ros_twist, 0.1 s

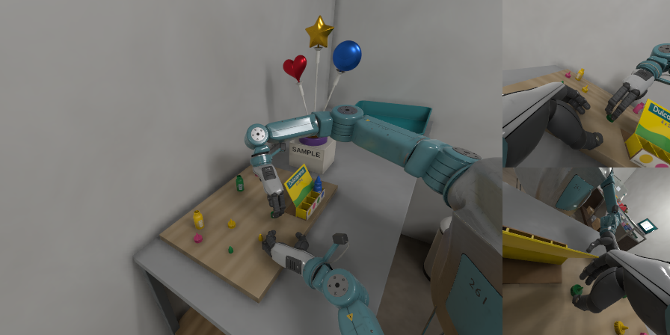R 505 -374 53, 0 0 -100, -20 98 0, 31, tips 15 23 124, 24 70 126, 6 70 125. L 489 -265 46, -13 -94 -33, -99 14 0, 52, tips 15 -13 124, 21 -80 125, 4 -80 125. Base. Camera 575 215 555, -2 -86 -51, -100 6 -7

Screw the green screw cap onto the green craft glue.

right_twist: {linear: {x: 0.000, y: -0.001, z: -0.048}, angular: {x: 0.00, y: 0.00, z: 0.00}}
right_gripper: {position: 0.032}
right_thumb: {thumb_x: 0.000, thumb_y: 0.000, thumb_z: 0.000}
right_index: {index_x: 0.000, index_y: 0.000, index_z: 0.000}
right_middle: {middle_x: 0.000, middle_y: 0.000, middle_z: 0.000}
left_twist: {linear: {x: 0.000, y: 0.000, z: 0.000}, angular: {x: 0.00, y: 0.00, z: 0.00}}
left_gripper: {position: 0.052}
left_thumb: {thumb_x: 0.000, thumb_y: 0.000, thumb_z: 0.000}
left_index: {index_x: 0.000, index_y: 0.000, index_z: 0.000}
left_middle: {middle_x: 0.000, middle_y: 0.000, middle_z: 0.000}
cmd_vel: {linear: {x: 0.000, y: 0.000}, angular: {z: 0.00}}
